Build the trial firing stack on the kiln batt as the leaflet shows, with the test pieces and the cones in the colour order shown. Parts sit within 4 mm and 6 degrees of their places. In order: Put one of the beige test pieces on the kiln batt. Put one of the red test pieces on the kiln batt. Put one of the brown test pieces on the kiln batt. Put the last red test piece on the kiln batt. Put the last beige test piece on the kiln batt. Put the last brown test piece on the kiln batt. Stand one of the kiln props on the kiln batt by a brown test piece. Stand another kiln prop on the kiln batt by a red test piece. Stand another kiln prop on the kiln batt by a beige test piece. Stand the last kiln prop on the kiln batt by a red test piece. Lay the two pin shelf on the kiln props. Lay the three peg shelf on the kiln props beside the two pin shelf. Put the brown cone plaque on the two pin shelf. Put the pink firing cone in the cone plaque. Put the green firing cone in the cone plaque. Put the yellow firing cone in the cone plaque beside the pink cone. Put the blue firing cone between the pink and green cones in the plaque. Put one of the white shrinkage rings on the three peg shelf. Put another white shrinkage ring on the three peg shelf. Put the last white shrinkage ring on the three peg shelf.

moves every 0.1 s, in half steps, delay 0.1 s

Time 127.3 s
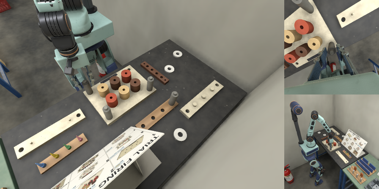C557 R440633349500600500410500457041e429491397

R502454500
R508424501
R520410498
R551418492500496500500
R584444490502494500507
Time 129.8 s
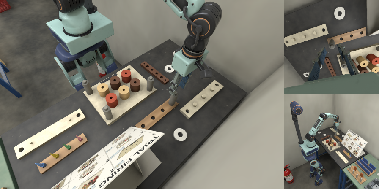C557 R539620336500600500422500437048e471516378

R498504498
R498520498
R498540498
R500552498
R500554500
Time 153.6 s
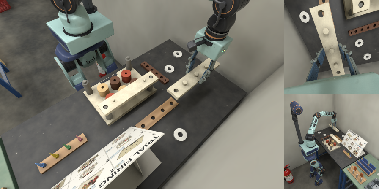C557 R555613348501600500436501577055e496528409

R393494522
R395494522500502502500
R395494522
R397494522500500502500
R397494520
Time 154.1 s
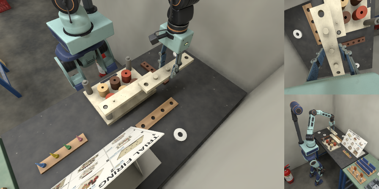C557 R526613355501600500436501577055e481509419

R395496520
R395494522
R392494524
R397494522
R395496520
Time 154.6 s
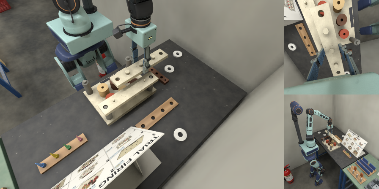C557 R498613361501600500435501576055e460495422

R395496520500502502500
R397498522
R396508524
R405518521
R434524510
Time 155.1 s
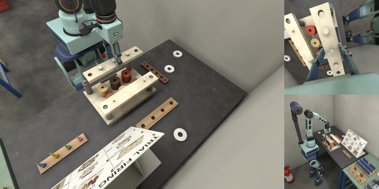C557 R470616367500600499435501576055e426487415

R463524506
R486514502e512500501
Re508500501
Re502502500
Re498502498
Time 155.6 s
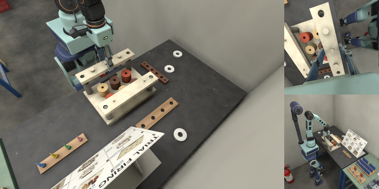C557 R462620368500600500436500577055e418487412

R500496498
hold
Re500502498
R500500500502498500500e508502499
R498504498e516500502
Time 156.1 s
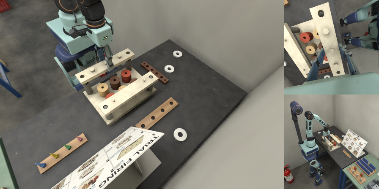C557 R462620368500600500436500577055e418487412

R500506498500498498500e521500507
R500506500e529502513
R500506500e538502517
R500508498e550502522
R500506498e550504522
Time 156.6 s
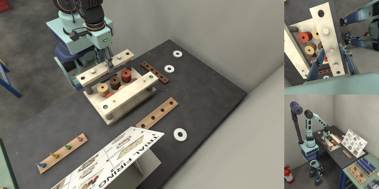C557 R462622368501600501435500576055e425487415

R502506498e552506524
R500506496e542508517
R498508498e530506506
R500508498e522504501
R500506498e520504500
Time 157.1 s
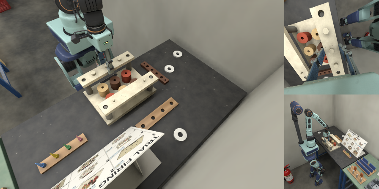C557 R462625368501600501435500576055e437488419

R500502500e510506501
R500500500e500502498
Re496500496
R500498500500500500500
R500498500
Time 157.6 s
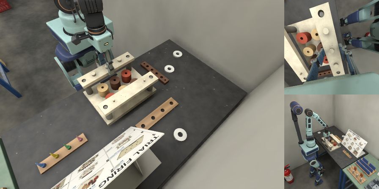C557 R462626368501600501435500576055e440489419

hold
R500502500500500500514
R500502500500500500512
hold
hold
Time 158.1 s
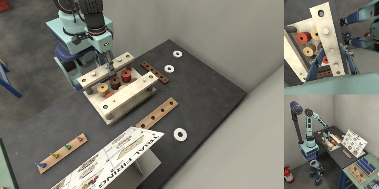C557 R462626368500600501435500576066e440489419

R500500500
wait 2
R502478502e426492479
R505458505502498500500e359490451
R525448507500488498500e375498451
R551450510498476500489e438502477
